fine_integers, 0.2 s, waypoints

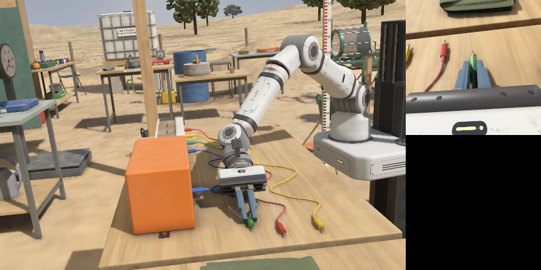R 657 520 16, 13 82 -56, 99 -16 -1, 11. Camera 898 1251 431, -19 -94 -27, -97 22 -8
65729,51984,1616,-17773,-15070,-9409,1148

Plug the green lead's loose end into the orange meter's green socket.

65725,51657,4047,-18628,-14537,-9548,26
